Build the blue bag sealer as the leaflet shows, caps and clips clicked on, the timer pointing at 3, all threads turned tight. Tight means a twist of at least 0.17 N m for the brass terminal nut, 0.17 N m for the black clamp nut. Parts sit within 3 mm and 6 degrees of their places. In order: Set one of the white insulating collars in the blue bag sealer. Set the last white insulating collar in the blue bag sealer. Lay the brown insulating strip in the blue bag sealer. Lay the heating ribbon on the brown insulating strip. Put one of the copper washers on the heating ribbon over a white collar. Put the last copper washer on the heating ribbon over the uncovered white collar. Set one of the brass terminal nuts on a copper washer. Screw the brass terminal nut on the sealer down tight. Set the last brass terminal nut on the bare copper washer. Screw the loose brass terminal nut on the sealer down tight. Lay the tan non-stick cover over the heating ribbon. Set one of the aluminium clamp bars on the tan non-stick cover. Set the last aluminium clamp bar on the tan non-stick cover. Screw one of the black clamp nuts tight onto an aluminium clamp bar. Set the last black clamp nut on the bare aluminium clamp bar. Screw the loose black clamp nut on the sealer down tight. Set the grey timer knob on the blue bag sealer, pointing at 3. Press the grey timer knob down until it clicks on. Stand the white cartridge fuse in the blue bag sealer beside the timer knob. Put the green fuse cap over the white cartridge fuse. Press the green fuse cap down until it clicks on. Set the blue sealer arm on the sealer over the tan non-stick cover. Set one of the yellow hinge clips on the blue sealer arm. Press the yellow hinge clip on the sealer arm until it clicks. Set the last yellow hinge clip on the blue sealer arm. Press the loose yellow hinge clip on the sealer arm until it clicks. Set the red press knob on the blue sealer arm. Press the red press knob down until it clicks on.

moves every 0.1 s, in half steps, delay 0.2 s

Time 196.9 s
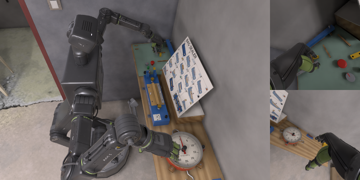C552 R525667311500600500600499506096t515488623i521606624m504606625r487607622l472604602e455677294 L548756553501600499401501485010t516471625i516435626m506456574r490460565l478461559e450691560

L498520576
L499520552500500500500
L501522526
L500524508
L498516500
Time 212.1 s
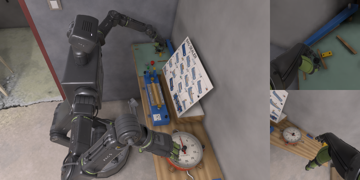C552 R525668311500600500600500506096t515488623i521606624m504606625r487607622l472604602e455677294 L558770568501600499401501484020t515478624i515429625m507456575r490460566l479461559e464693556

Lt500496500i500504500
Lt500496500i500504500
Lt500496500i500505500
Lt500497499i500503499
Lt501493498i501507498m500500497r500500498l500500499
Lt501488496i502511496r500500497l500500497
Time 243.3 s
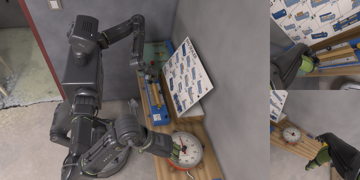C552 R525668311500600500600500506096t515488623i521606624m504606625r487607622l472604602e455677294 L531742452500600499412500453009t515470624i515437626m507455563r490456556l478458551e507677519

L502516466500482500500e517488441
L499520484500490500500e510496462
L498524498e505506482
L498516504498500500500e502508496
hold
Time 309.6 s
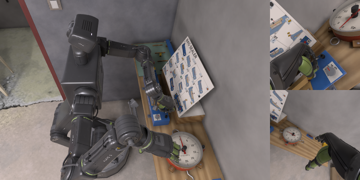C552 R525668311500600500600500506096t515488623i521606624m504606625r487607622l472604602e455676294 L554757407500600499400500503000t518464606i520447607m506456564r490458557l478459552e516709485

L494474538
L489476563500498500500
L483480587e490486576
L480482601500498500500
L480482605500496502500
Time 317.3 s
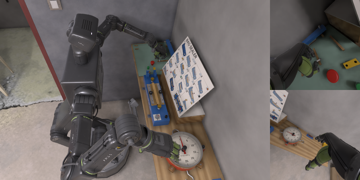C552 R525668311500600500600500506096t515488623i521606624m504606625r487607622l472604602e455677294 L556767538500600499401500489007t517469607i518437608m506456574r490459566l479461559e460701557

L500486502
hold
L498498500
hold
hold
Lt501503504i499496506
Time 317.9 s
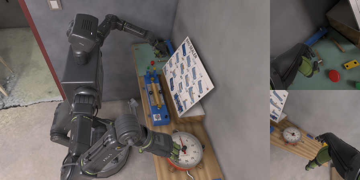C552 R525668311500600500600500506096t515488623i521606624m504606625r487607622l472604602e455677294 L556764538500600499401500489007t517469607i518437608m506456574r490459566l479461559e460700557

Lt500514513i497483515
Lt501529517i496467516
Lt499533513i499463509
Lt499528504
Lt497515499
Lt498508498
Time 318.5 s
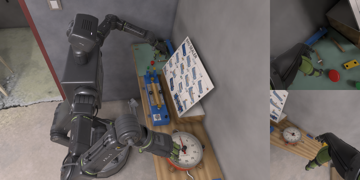C552 R525668311500600500600500506096t515488623i521606624m504606625r487607622l472604602e455677294 L556764538500600499401500489062t517504625i515397624m506456574r490459566l479461559e460700557

Li500499500
Lt500496501i500505501
L498498502496500500500t500483502i500517502
L498498504492500500500t500484501i500512501
L498500506484500499500t500488500i500508499
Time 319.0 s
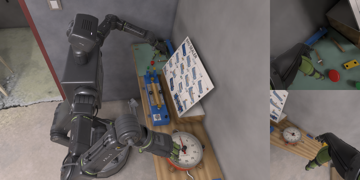C552 R525668311500600500600500506096t515488623i521606624m504606625r487607622l472604602e455677294 L556764538500600499401500489066t515509624i515398625m506456574r490459566l479461559e460700557

L498502506478500497500t500491499i500508499
L496502508472502496500t500487500i500512500
L495502510468502496500t500486500i500513500
L495502512468500496500t500488500i500512500
L497502510468500494500t500491500i500512500
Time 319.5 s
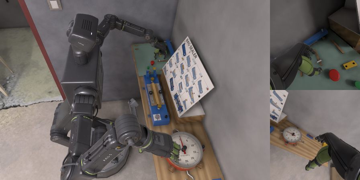C552 R525668311500600500600500506096t515488623i521606624m504606625r487607622l472604602e455677294 L556765539502598480401500490035t515487624i515418625m506456574r490459566l479461559e458700558

L498502508468502494500t500492500i500512500
L498502506472502496500t500492500i500510500
L498502504478500499500t500495500i500505500
L498500504486500497500t500496500i500504500
L498498502492500498500t500500499i500502500
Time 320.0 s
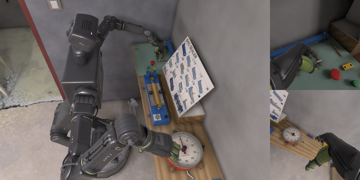C552 R525668311500600500600500506096t515488623i521606624m504606625r487607622l472604602e455677294 L556766540505589454400501491012t515473624i515435626m506456574r490459566l479461559e457703558

Lt500495499i501506499m500500499r500500499l500500499
Lt500499500i500502500m500500501r500501500l500500501
Lt500495499i500505498m500500499r500500499l500500499
Lt499500500i499497500m500500501r500500501l500500501
L498504500
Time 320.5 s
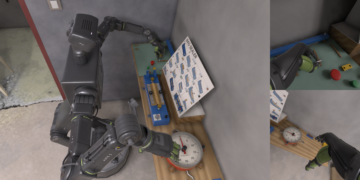C552 R525668311500600500600500506096t515488623i521606624m504606625r487607622l472604602e455677294 L556766541506586449400501490005t515469624i516440625m506456574r491460566l479461559e457704557

L496512500502500502500t500501501
L496516500t500501501
L498512500
L498506500
hold
Li500499501
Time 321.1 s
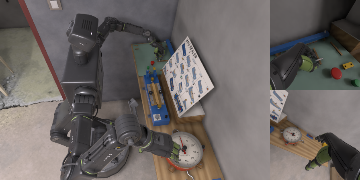C552 R525668311500600500600500506096t515488623i521606624m504606625r487607622l472604602e455677294 L555769541505586450400500490007t515469625i515438625m506456574r491459566l478461560e457705557

hold
Lt500495500i500501501
L498502498t500494500i500505500
Lt500494500i500505500
Lt500494500i501507500
Lt500495500i501506500
Lt500495499i501507499
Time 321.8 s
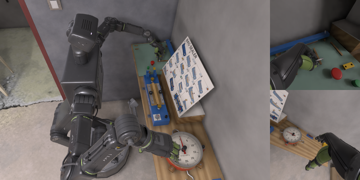C552 R525668311500600500600500506096t515488623i521606624m504606625r487607622l472604602e455677294 L556769541506586450400501490000t515463625i516441626m506456574r491459566l478461560e457705557

Li501506498
Lt501493497i502509496m500500497r500500498l501500498
Li501509497r500500497
Lt501491497m500500497l501500497
Lm500500497r499500497
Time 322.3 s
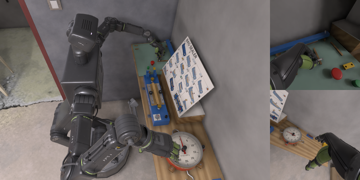C552 R525668311500600500600500506096t515488623i521606624m504606625r487607622l472604602e455677294 L556769541505586450400501490000t515460624i517445626m506456573r491459565l479461559e457706557

Lm500500497r499500497l500500498
Lm500500497l500500498
Lt501493498i501507498m500500498r500500498
Lt500497499i500503499m499500500r500499500l501500500
Lt500501500i500499500m500500502r500500501l500500501
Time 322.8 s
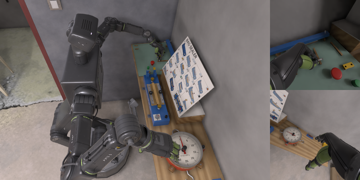C552 R525668311500600500600500506096t515488623i521606624m504606625r487607622l472604602e455677294 L555769541505586450400501490000t515460624i516446626m507456568r490460561l479461555e457706557

Lt500503500i500497500
Lt500504500i499495500l500500501
Lt501507500i499491500m500500502r500500502l500500502
Li499491500m500500502
Lt500503500i498490500m500500502r500500502
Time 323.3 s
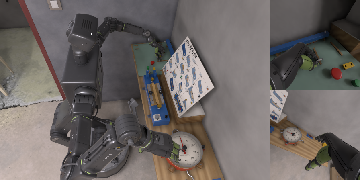C552 R525668311500600500600500506096t515488623i521606624m504606625r487607622l472604602e455677294 L555769541505586450400500490000t515464624i516444625m507456570r490460562l479461556e457706557

Li499492500m500500502r500500502l500500502
Li499493501r500500502
Lm500500502
hold
Ll501500500
hold
L500502498i499497502
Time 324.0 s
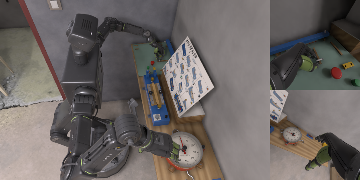C552 R525668311501600500600499506096t515488623i521606624m504606625r487607622l472604602e455677294 L555769541505586450400500490006t515468624i515436625m507456574r490460566l479461559e457706557

L500504498
Li499497502
Li499497501
hold
L498506496
hold
hold
L498508496
L496510494
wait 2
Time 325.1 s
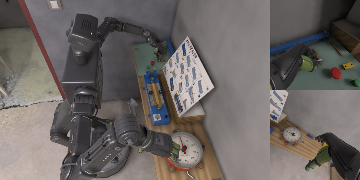C552 R525668311501600500600499506096t515488623i521606624m504606625r487607622l472604602e455677294 L555769541506586450401501490006t515468624i515438626m507456574r490460566l479461559e457706557

hold
Lt500495500i500505500
hold
Lt500495500i501507500
Lt500495500i501508499
Lt500495500i501509499
Lt500495500
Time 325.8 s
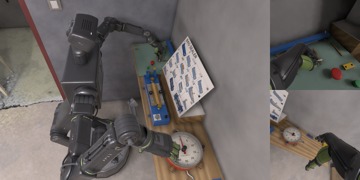C552 R525668311500600500600500506096t515488623i521606624m504606625r487607622l472604602e455677294 L556769541507586450401502490000t515463625i515440627m507456574r490460566l479461559e457705557

Lt500498499i501506498
Lt501495497i502510496m500500498r500500499l500500499
Lt501494497i502511496m500500497r500500497l500500497
Lt501492497m500500497
Lm500500497r500500497
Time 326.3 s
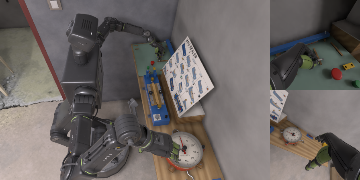C552 R525668311500600500600500506096t515488623i521606624m504606625r487607622l472604602e455677294 L556769541507586450401502490000t515460624i516446626m507456573r490460565l479461559e457706557

Lm500500497r500500497l501499498
L494508496t501494499m500500497l501499498
L496506500m500500497r500499497l500499498
L496506502
L498502502t501495498m500500498l500500498
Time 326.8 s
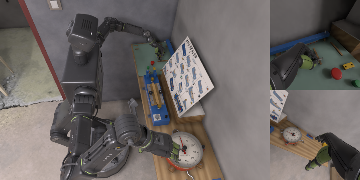C552 R525668311500600500600500506096t515488623i521606624m504606625r487607622l472604602e455677294 L555769541506586450401501490000t515458623i516446626m507456569r490460561l479460555e457706557

L500496500
L500494500i501507498r500499499
Lt501496499i501506499m500500499
Lt501498499i501504499
Lm500500501r500500501l500500501
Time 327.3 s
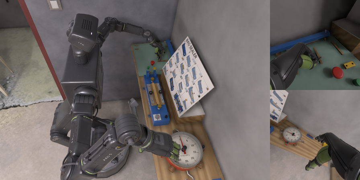C552 R525668311500600500600500506096t515488623i521606624m504606625r487607622l472604602e455677294 L555769542505586450400500490000t515458624i517448625m507456566r490459559l479460553e457706557

Lt501496499i501505498
Lt500492499i500504499m500500502
Li500504499r500500501l500500501
Lt501492498i500503499
Lt501498499i500499500m500500503r500500502l500500502
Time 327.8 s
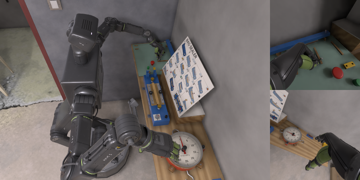C552 R525668311500600500600500506096t515488623i521606624m504606625r487607622l472604602e455677294 L555769542505586450400500490000t514461625i517450625m507456567r490458559l478460554e457706557

Lt501505499i499493500m500501505r500502503
Lt501509500i499490500m500500506r500502504
Ll500500502
Lt500505500r500500502
Lr500500502
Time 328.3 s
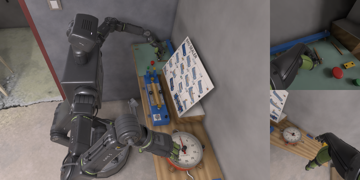C552 R525668311500600500600500506096t515488623i521606624m504606625r487607622l472604602e455677294 L555769542505586450400500490000t515463624i516444625m507457572r490460563l478460556e457706557

Lr500499502l501501503
hold
Ll500500501
Ll500501500
hold
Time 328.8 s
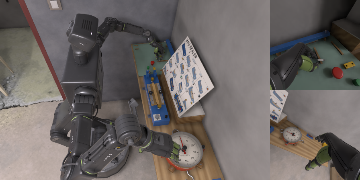C552 R525668311500600500600500506096t515488623i521606624m504606625r487607622l472604602e455677294 L555769542505586450400500490005t515468624i516438626m507456574r490460566l478461559e457706557

hold
L498488500
L498478500
L500474500
L500476500
hold
L498494500
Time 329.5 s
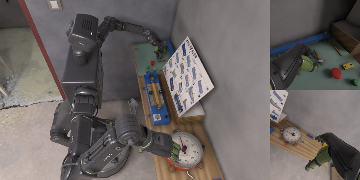C552 R525668311500600500600500506096t515488623i521606624m504606625r487607622l472604602e455677294 L555766542505586450400500490005t515468624i516438626m507456574r490460566l479461559e457705557

hold
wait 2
Lt500505501i499493501
Lt500518503i499479502
Lt500533501i499465500
Lt500537498i500464497
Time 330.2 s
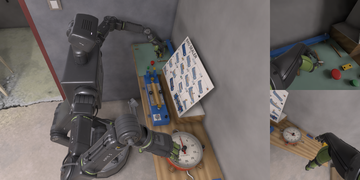C552 R525668311500600500600500506096t515488623i521606624m504606625r487607622l472604602e455677294 L555764542505586450400500490010t515470625i515435626m507456574r490460566l479461559e456704557

Lt500528496i501476496
hold
hold
hold
L498500498504500500500t500495501i499505501
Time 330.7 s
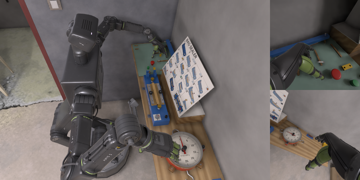C552 R525668311500600500600500506096t515488623i521606624m504606625r487607622l472604602e455677294 L555764542505586450400500490071t515511623i515395624m507456574r490460566l479461559e456704557

L498500496510502501500t500489501i499511501
L498502494516504501500t500486501i500512501
L499504490522504501500t500488497i500513494
L499504488528506502500t500489492i500513488e504486500
L497506486532506502500t501487483i501513483e508486500
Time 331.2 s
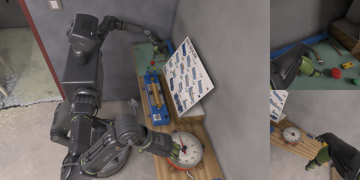C552 R525668311500600500600500506096t515488623i521606624m504606625r487607622l472604602e455677294 L555765541504591458400500492053t515500624i515407625m507456574r490460566l479461559e456703558

L499508486532506500500t501490485i502511488e506490500
L497508486532506500500t501489490i502510494
L497506488530506500500t500489496i501510499
L499506490526506499500t501490499i501512500
L498504494520504501500t501491500i500505500
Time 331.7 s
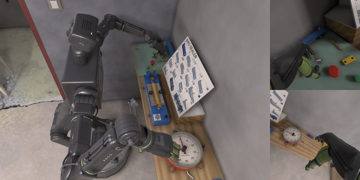C552 R525668311500600500600500506096t515488623i521606624m504606625r487607622l472604602e455677294 L555768538501599486400501498025t516482607i517427608m507456574r490460566l479461559e458701558

L498502496514502501500t501494500i501505500
Lt500495500
Lt499504499i500502499
Lt500502498i501505498m500500498r500500498l500499498
L498498500t500501500i500501500m499500500r499500500l500499500
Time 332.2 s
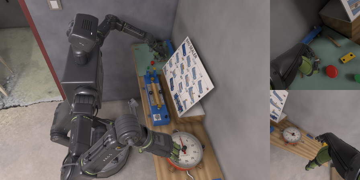C552 R525668311500600500600500506096t515488623i521606624m504606625r487607622l472604602e455677294 L555769537501600499400501500008t517470607i518437608m507456574r490460566l479461559e459701557

Lt500498500i500502500m500500499r500500499
Lt500496499i500503499m500500497r500500497l501500498
L498500500t501500500i500499500m500500501r500500501l501500501
L498506500t501499501
L498510498t500499501m500500502r500500502l500500502
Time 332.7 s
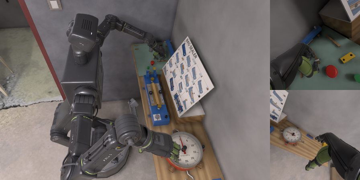C552 R525668311500600500600500506096t515488623i521606624m504606625r487607622l472604602e455677294 L555769537501600499400501500007t517470605i518440607m507456572r490460564l479461558e459701557

L498512498m500500501
L498510500
L498508500
L498504500
hold
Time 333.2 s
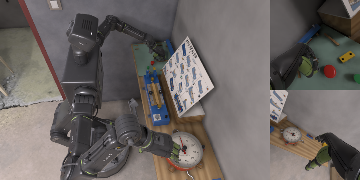C552 R525668311500600500600500506096t515488623i521606624m504606625r487607622l472604602e455677294 L555773537501600499400501500007t517469606i518438607m506456574r490460566l479461560e460702557

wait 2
Lt500495500i500504501
hold
Li500505500
Li500505500
Lt500499500i501505500
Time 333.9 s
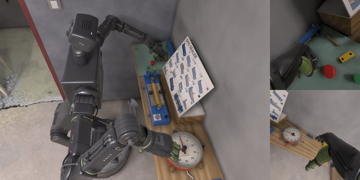C552 R525668311500600500600500506096t515488623i521606624m504606625r487607622l472604602e455677294 L555773537501600499400501500001t517465606i518441608m506456574r490460566l479461560e460702557

L498500502t500501500i500505500
Lt500503500i500503500
Lt500499499i500502499m500500499r500500499l500500499
Lt501497498i501503498m500500497r500500497l500500497
Lt501495498i501503498
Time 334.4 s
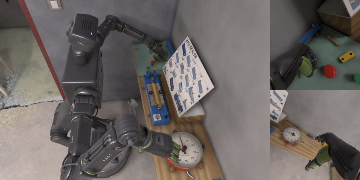C552 R525668311500600500600500506096t515488623i521606624m504606625r487607622l472604602e455677294 L555773537501600499400501500000t517465606i519447608m506456574r490460566l479461560e460702557

Lm500500497r500500497
Lt500497499m500500497r500500497l501499498
Lm500500497l501499498
Lm500500497r500500497l501499498
Li500503498m500500497r500500497l500500498
